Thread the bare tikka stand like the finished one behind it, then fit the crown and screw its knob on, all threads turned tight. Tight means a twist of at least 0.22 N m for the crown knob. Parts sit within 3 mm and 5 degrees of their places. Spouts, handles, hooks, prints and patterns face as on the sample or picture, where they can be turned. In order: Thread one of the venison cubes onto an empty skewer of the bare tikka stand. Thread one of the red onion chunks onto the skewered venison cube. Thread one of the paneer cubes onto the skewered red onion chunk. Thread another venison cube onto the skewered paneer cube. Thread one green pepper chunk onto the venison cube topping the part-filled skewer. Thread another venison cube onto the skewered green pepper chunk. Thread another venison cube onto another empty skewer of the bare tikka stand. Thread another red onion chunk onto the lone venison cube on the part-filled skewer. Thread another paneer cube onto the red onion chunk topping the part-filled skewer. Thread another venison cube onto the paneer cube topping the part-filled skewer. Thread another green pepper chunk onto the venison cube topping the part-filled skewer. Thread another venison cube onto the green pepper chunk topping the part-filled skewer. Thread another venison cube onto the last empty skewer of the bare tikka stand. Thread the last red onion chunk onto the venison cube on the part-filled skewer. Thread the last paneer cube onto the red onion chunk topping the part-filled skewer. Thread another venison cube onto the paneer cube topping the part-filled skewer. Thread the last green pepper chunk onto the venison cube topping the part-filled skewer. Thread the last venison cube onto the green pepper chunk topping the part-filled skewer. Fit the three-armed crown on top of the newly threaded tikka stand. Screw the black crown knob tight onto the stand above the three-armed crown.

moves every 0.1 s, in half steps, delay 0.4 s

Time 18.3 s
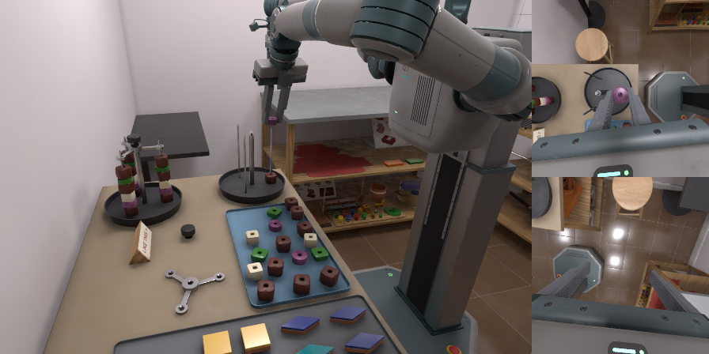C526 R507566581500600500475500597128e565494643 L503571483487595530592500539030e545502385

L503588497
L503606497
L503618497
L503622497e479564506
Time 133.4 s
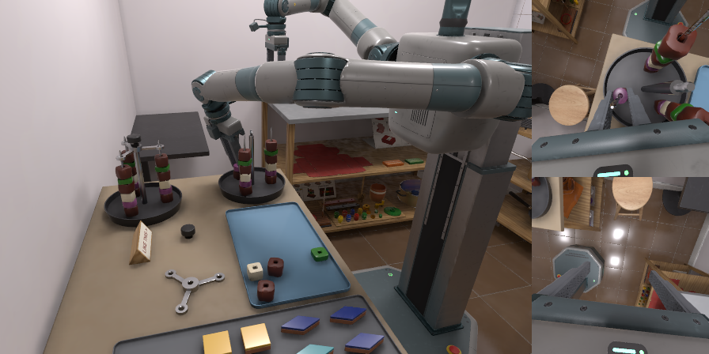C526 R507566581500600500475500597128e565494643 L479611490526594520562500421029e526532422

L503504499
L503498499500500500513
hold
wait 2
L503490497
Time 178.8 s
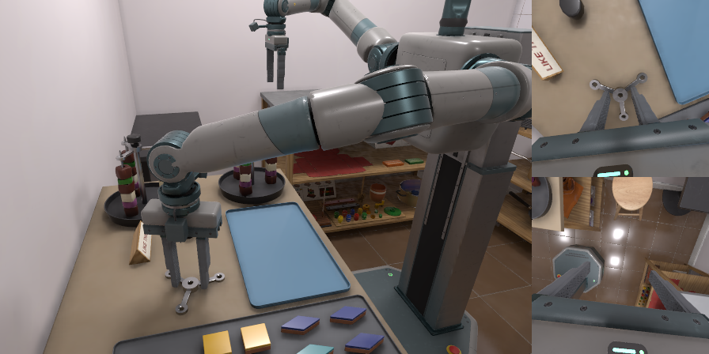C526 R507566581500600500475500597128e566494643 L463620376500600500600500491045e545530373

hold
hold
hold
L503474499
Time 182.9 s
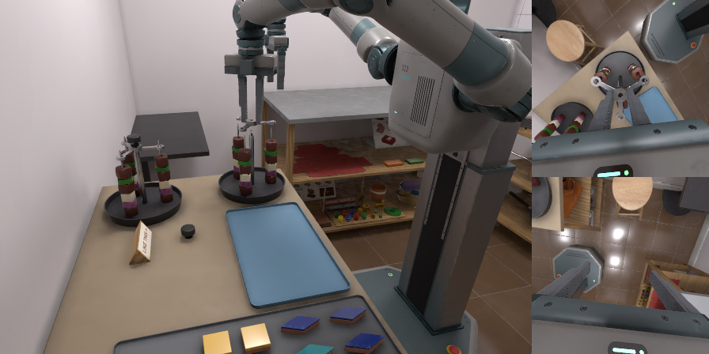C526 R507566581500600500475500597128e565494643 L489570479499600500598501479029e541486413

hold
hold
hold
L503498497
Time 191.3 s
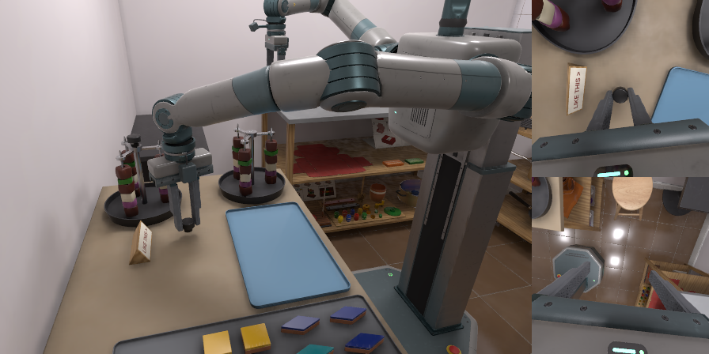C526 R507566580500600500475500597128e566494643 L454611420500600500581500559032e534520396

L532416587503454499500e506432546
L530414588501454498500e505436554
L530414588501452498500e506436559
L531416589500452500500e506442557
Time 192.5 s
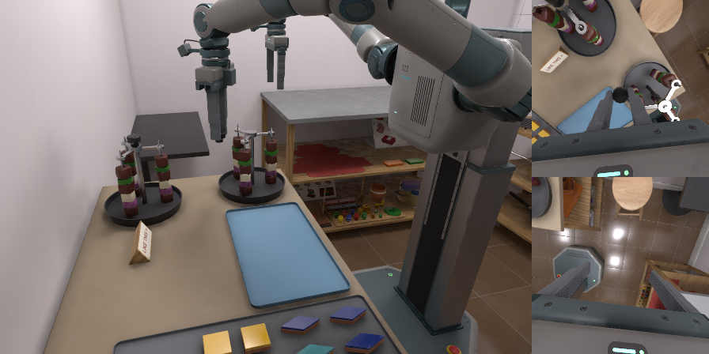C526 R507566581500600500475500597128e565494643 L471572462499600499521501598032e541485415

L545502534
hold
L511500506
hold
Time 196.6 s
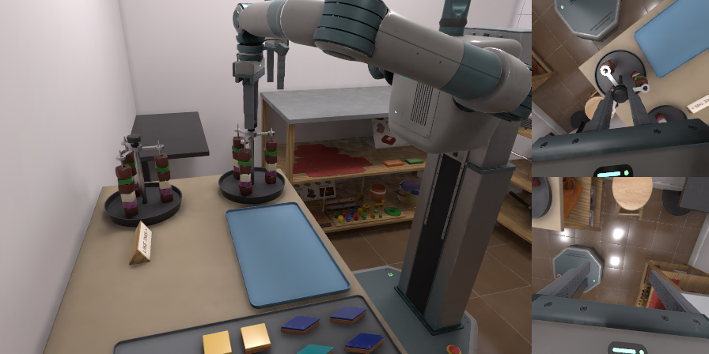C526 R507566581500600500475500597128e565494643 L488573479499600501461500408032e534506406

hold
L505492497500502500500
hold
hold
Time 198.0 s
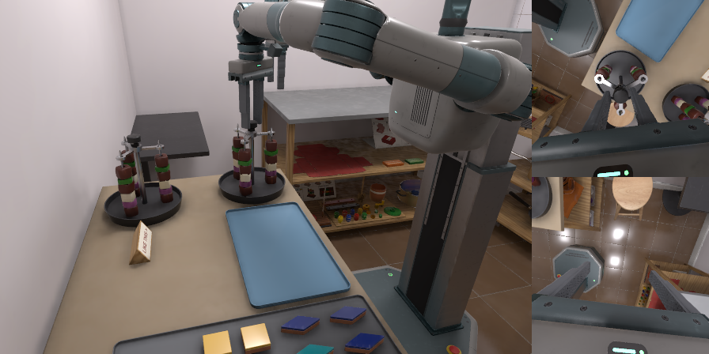C526 R507566580500600500475500597128e565494643 L489573479500600501441500419042e534508406

L503498499500364500500
L503498497500360500500e509470511
L503498499500358500500
L503498497500358500500
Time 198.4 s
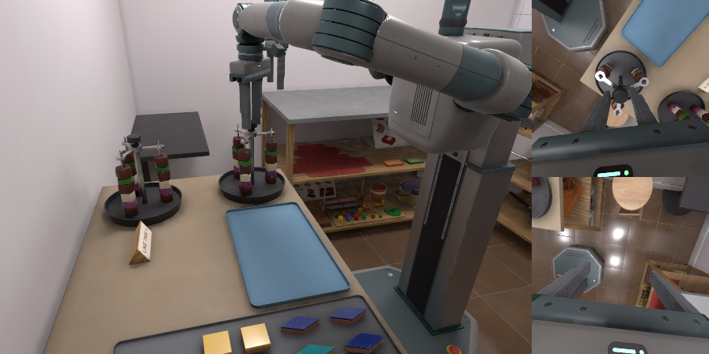C526 R507566581500600500475500597128e565494643 L489573479500600500466500406042e534505407

L503498499502358501500e510466514
L503498499502358501500
L503498499502356501500
L503498499500356500500e513462519
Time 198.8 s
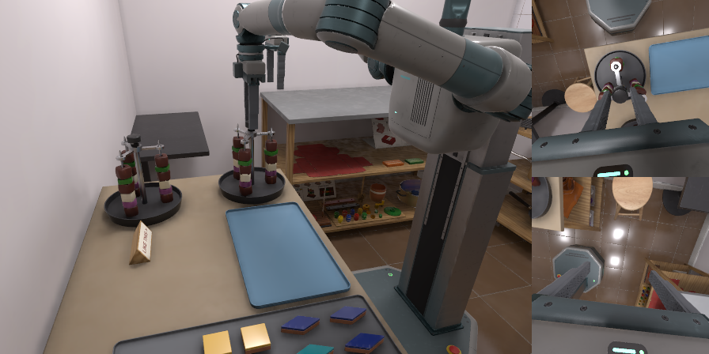C526 R507566581500600500475500597128e565494643 L489573479500600500543500410042e536500408

L503498499500358500500
L503496499500358500500
L503498499502358501500e515460524
L503496497502358501500
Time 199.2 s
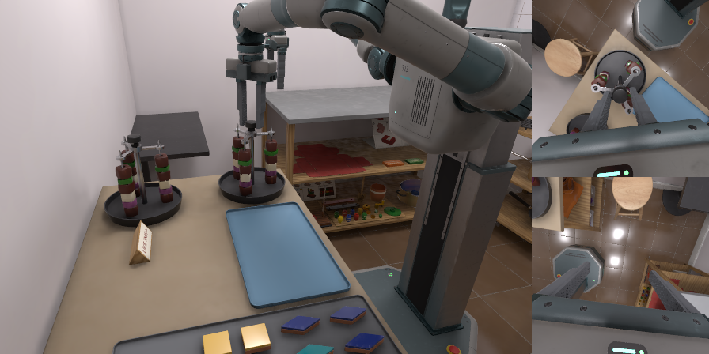C526 R507566581500600500475500597128e565494643 L489573479500600500595500469042e538494410

L503498497502358501500
L503498499500358500500
L503498499500358500500e518458542
L503498499500358500500
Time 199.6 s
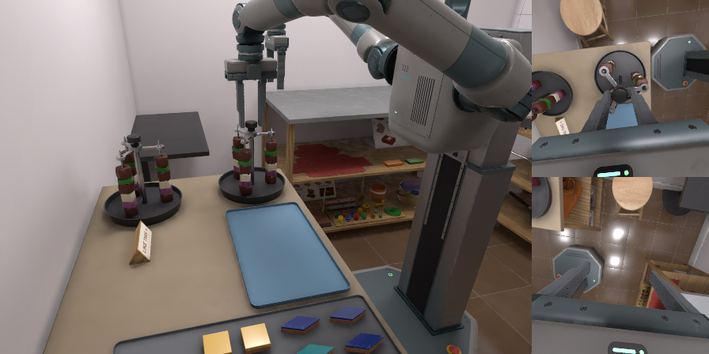C526 R507566581500600500475500597128e565494643 L489573479500600500588500547042e541487414

L503496499500358500500
L503496499500358500500
L503498499500358500500
L503498499500358500500e523460558
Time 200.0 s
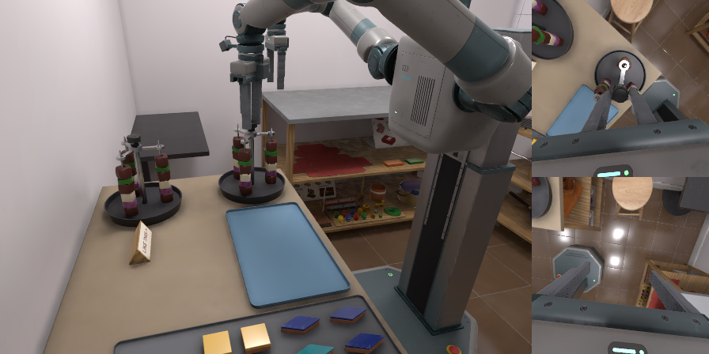C526 R507566581500600500475500597128e565494643 L489573479500600500527500596042e544479419

L503498499500358500500
L503496499500358500500
L503498497500364500500
L503496497500402500500
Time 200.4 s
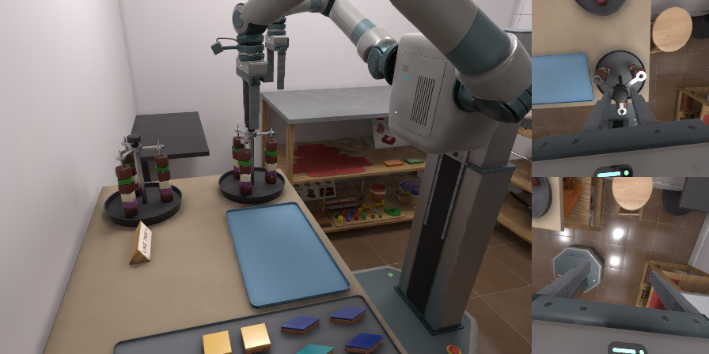C526 R507566581500600500475500597128e565494642 L489573479500600500450500586042e548473427

L503496497499446502484e504496518
hold
L505500497500502500500e486518478
L505500497500546500500e469540441
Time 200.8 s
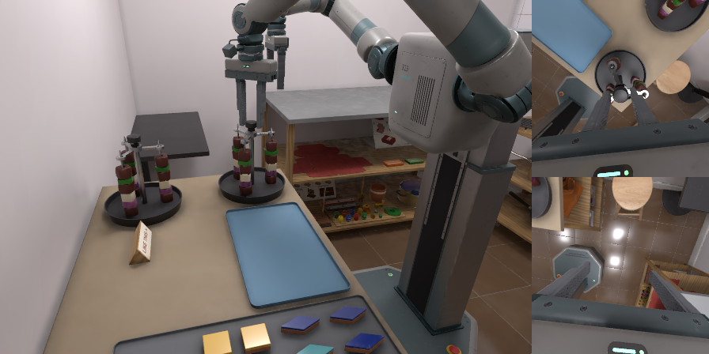C526 R507566581500600500475500597128e565494642 L489573479500600500403500525042e552467436

L505500497500590500493
L505500497500624500504
L503500497500640500500
L503500497500646500500
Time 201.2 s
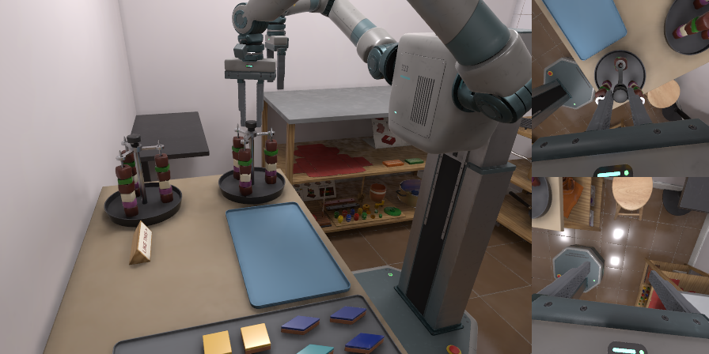C526 R507566581500600500475500597128e565494642 L489573479499600500401499512032e551468433

L503500497500646500500
L503500497500646500500
L503500497500646500500
L503500497498646499500
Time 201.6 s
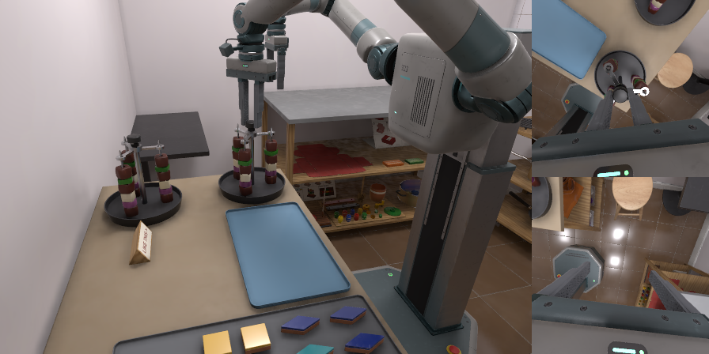C526 R507566581500600500475500597128e565494643 L489573479499600500429500570032e546476422

L503500497498646499500
L503498497498646499500e478548478
L503498499498646499500
L504498499500646500500
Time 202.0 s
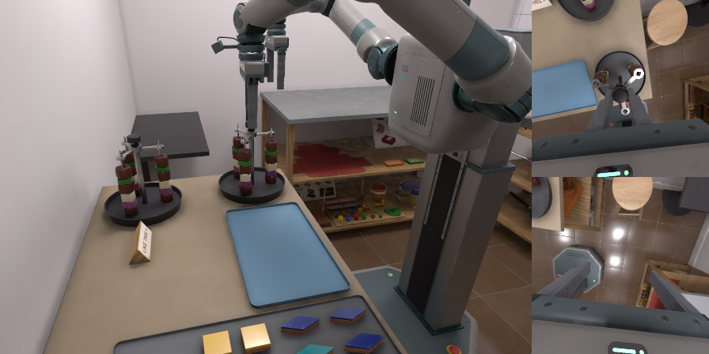C526 R507566581500600500475500597128e565494643 L489573479499600500503500600032e542484415

L504498499500644500500
L504498499500644500500e484544486
L504498499500644500500
L504498499500644500500
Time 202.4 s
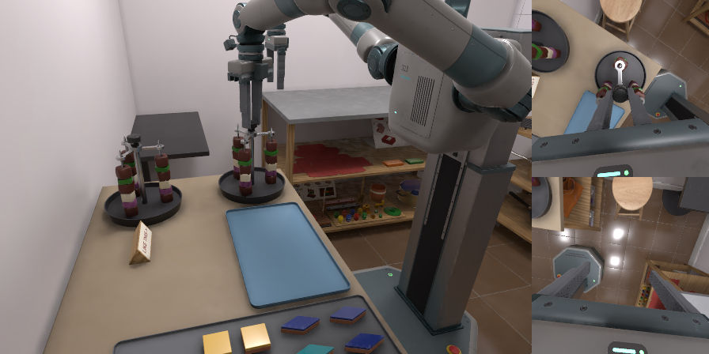C526 R507566581500600500475500597128e565494643 L489573479500600500575500566032e539491411

L504498499500646500500e486538491
L504498499500646500500
L505498497500646500500
L505498497500644500500
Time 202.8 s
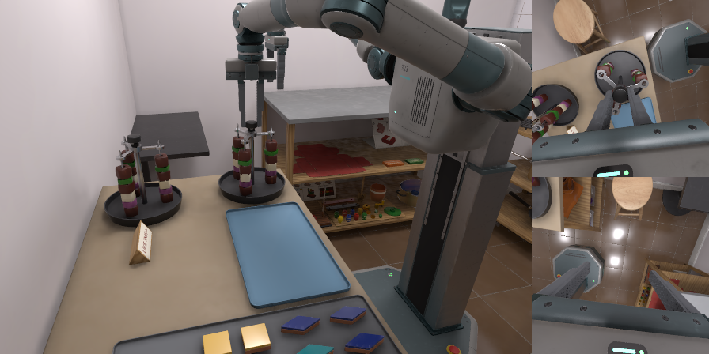C526 R507566581500600500475500597128e566494643 L489573479500600500600500490032e537498408

L505498497500644500500e488536498
L505498497500644500500
L505498497500644500500
L505498497500644500500e491528501
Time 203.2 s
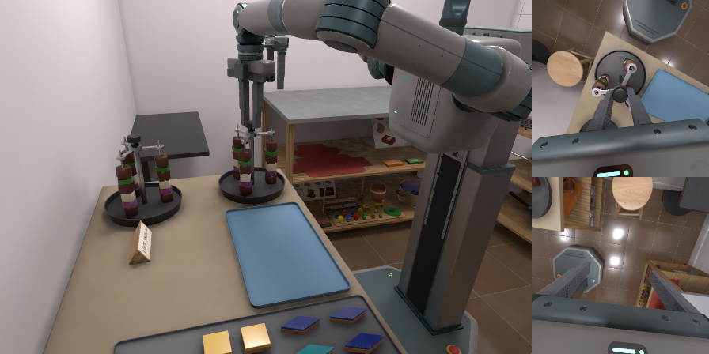C526 R507566581500600500475500597128e565494643 L488573479499600500560500420032e535504407

L505498497500638500500
L505498497500600500500
L505498497500556500500
hold
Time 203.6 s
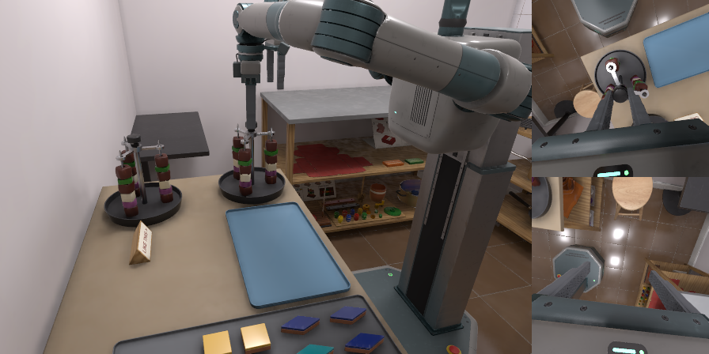C526 R507566581500600500475500597128e566494643 L488573479499600500484500401032e533509406

hold
hold
hold
L505498497498500499510
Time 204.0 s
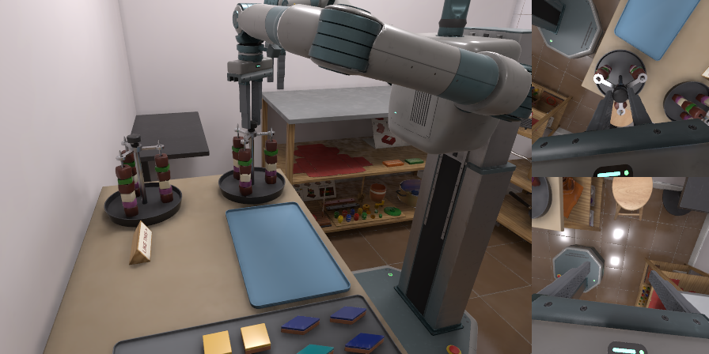C526 R507566581500600500475500597128e566494643 L488573479500600501436500423032e533511405

hold
hold
hold
L503498499500474500500
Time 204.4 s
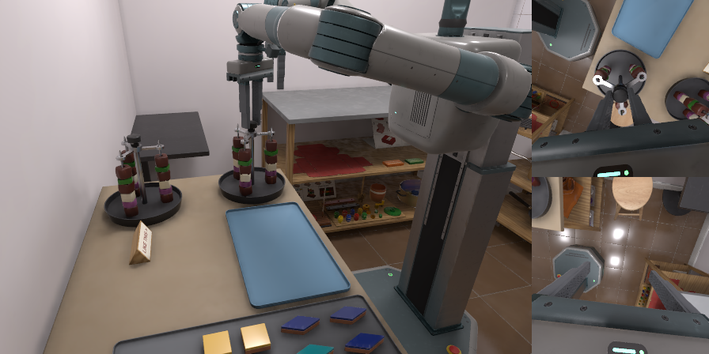C526 R507566581500600500475500597128e566494643 L488573479500600501435500424033e533511405

L503498499500430500500
L503498499502390501500
L503498499502366501500e504476506
L503498499500358500500
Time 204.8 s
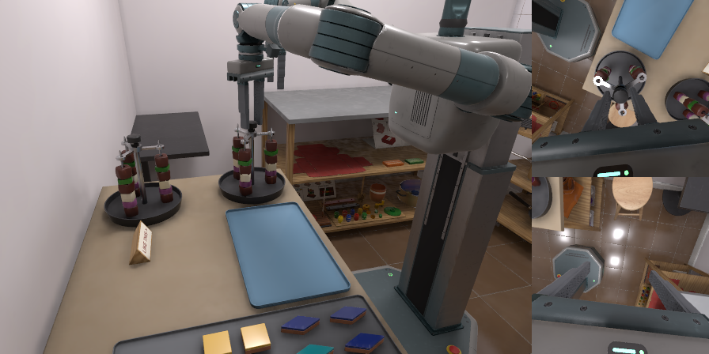C526 R507566581500600500475500597128e565494643 L489573479500600500436500423042e533511406

L503498499500356500500
L503498499500354500500
L503496499502354501500e508470509
L503498497502354501500
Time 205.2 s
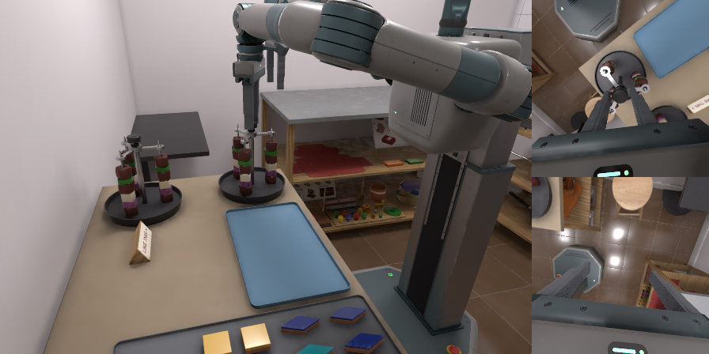C526 R507566581500600500475500597128e565494643 L489573479500600500498500400042e534507406

L503496499502354501500
L503498497500354500500e510466514
L503498499500356500500
L503498499500356500500
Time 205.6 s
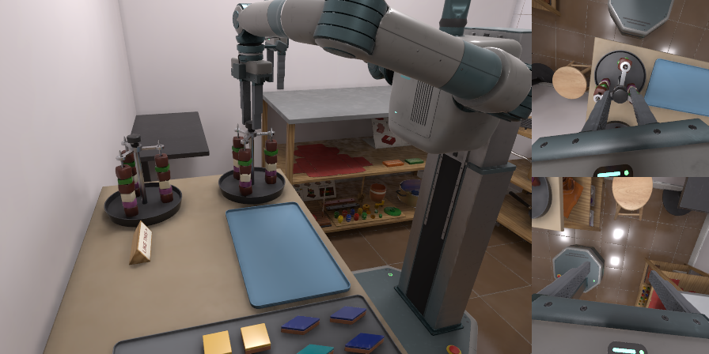C526 R507566581500600500475500597128e565494643 L489573479500600500572500431042e535502407

L503498499502356501500e513460517
L503498499502354501500
L503496499502354501500
L504498499500354500500
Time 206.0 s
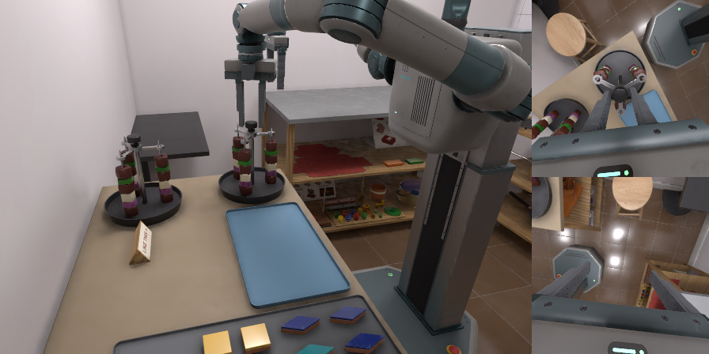C526 R507566581500600500475500597128e565494643 L489573479500600500600500505042e537497409

L503498499500354500500
L503498499500354500500e517458531
L503498497500354500500
L503496497500356500500
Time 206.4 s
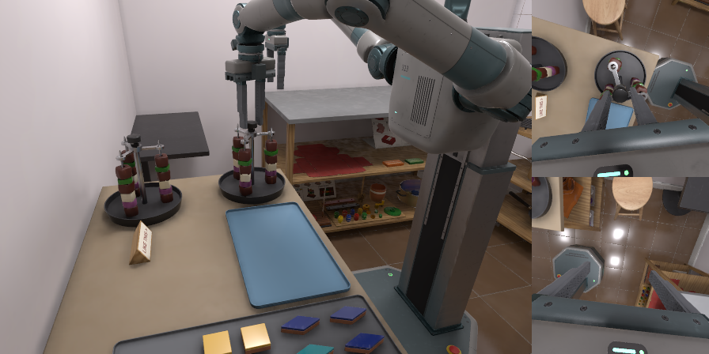C526 R507566581500600500475500597128e565494643 L489573479500600500564500577042e540490412

L503496497500356500500
L503498499500356500500
L503498499500354500500e521456549
L503498499500354500500
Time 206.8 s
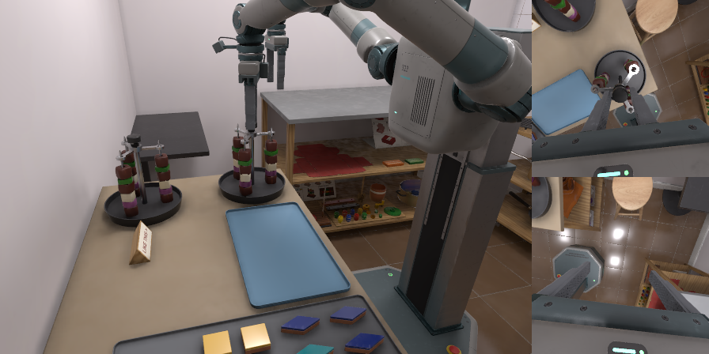C526 R507566581500600500475500597128e565494643 L489573479500600500487500599042e543482417

L503496499499354502500
L503498499500354500500
L503498499500356500500
L503498499500380500500
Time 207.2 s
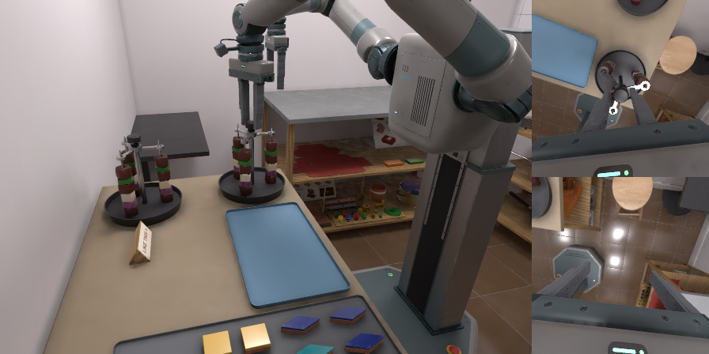C526 R507566581500600500475500597128e565494642 L489573479500600500418500558042e547475424

L501496496500424500500
L503496497500464500484
hold
L504500499500522500500
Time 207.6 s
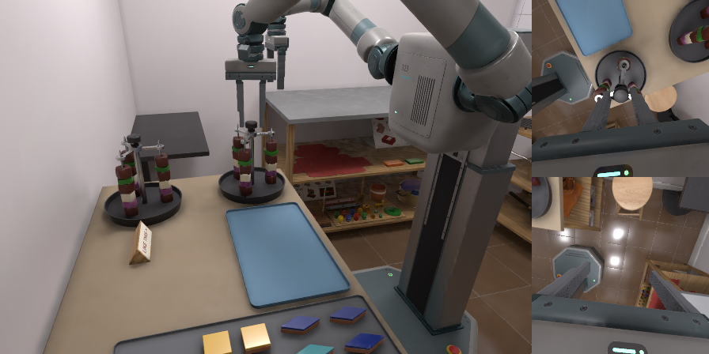C526 R507566581500600500475500597128e565494642 L489573479500600500402500482042e551469433

L504500499500568500500e475532456
L504500499500610500494
L505500497500636500500
L505500497500644500500
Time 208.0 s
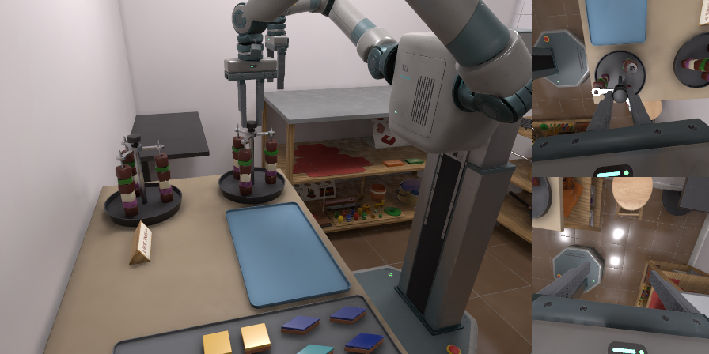C526 R507566581500600500475500597128e565494642 L489573479500600500405500469032e552468434

L504500499500646500500
L504500499500648500500
L504500499501648498500
L505500497501648498500
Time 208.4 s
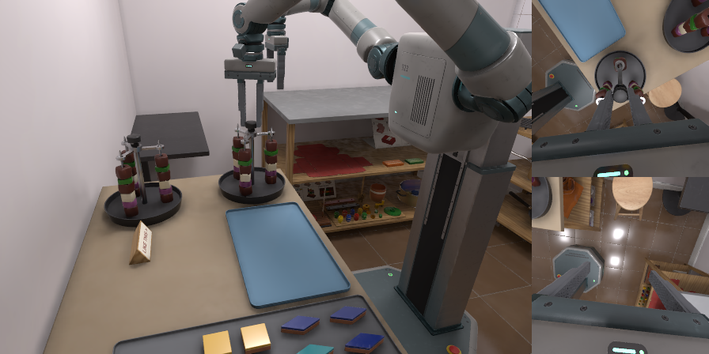C526 R507566580500600500475500597128e565494643 L488573479499600499406500534032e547474425

L505500497501648498500
L505500497501648498500e476552471
L505500497501648498500
L505500497500648500500
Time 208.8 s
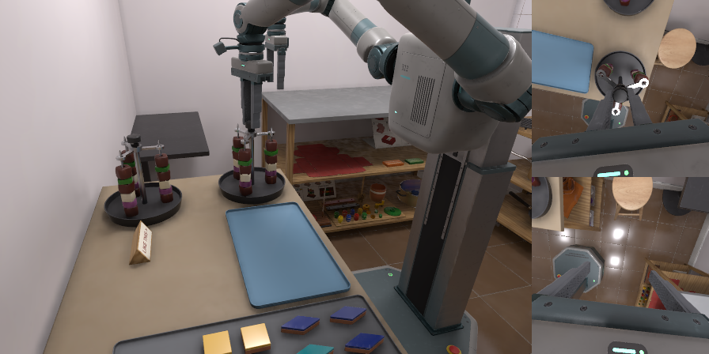C526 R507566580500600500475500597128e565494643 L488573479499600500461500592032e543482417

L505500497500646500500
L505500497500646500500
L505498497498646499500
L505498497498648499500e484542490
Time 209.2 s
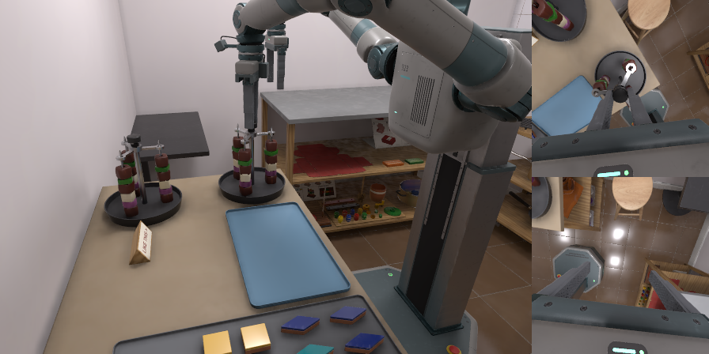C526 R507566581500600500475500597128e565494643 L488573479499600500541500591031e540489412

L505498497498648499500
L505498497500648500500
L505498497500648500500
L505498497500646500500e487538494
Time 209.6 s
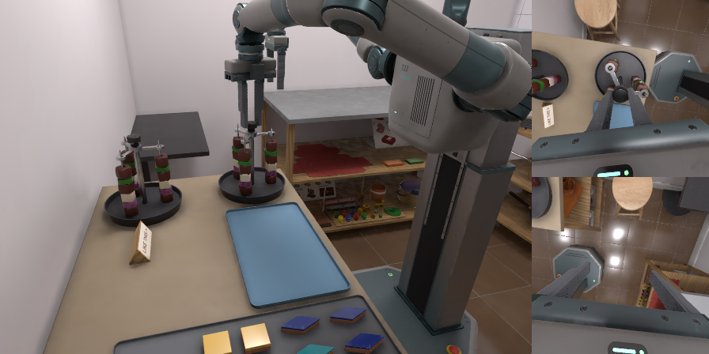C526 R507566581500600500475500597128e565494643 L489573479500600500595500533031e537497409

L505498497500646500500
L503498497500646500500
L503498497500646500500
L503498497500646500500e489532501
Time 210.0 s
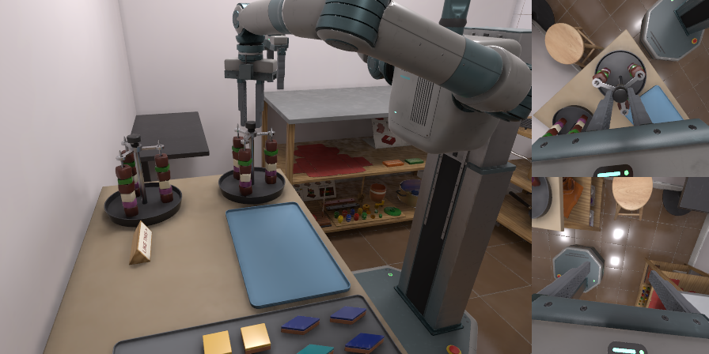C526 R507566581500600500475500597128e566494643 L489573479500600500588500452031e535503407

L503498497500646500500
L503498497500646500500
L503498497499646502500
L503498497499622502500
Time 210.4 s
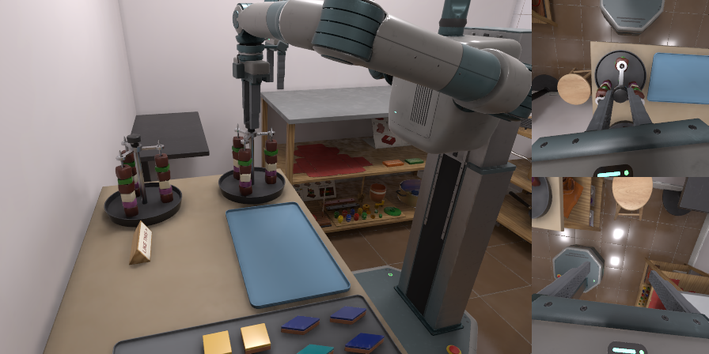C526 R507566581500600500475500597128e566494643 L489573479500600500525500403031e534508406

L505498497499578502500
hold
hold
hold
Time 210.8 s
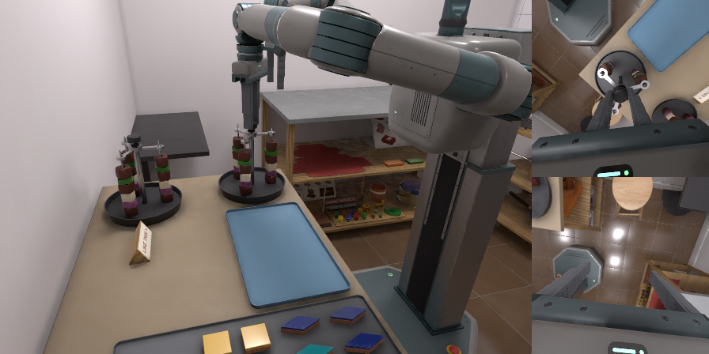C526 R507566581500600500475500597128e565494643 L489573479500600500448500415031e532513405

hold
L505498497498500499511
hold
L503498499
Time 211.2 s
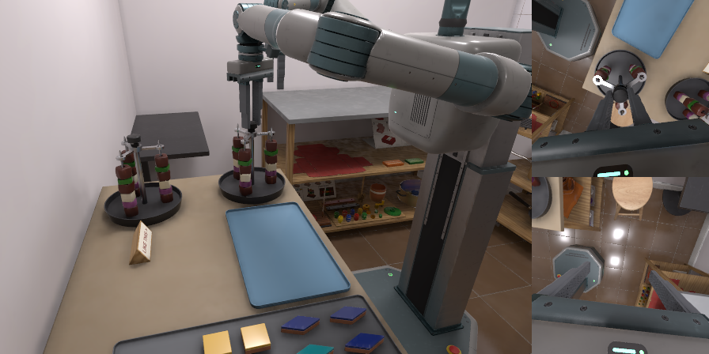C526 R507566581500600500475500597128e565494643 L489573479499600501435500424031e532514405

hold
L502498501500492500500
L503498499500454500500e503488503
L503498499502412501500
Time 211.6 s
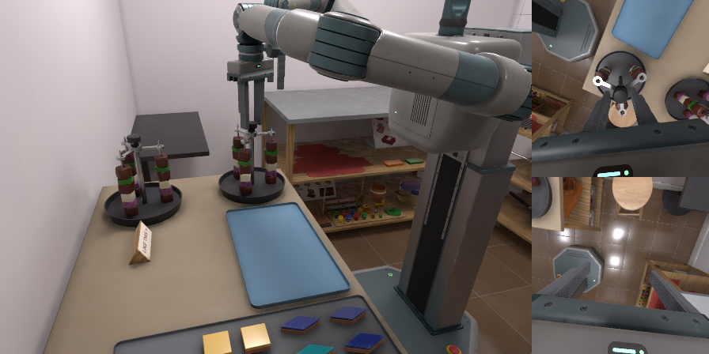C526 R507566580500600500475500597128e565494643 L489573479500600500434500424042e532513406

L503498499502378501500
L503498499502364501500
L503498499500358500500e506472508
L503496499500358500500
